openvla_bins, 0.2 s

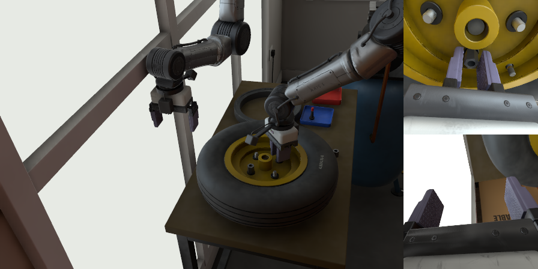R -70 -33 1053, 10 80 59, 94 12 -32, 94. L 226 54 1123, 10 80 59, -34 -53 78, 24. Camera 837, -10 -80 -59

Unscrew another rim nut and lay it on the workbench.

128 128 128 128 128 128 255 127 129 128 130 150 145 0
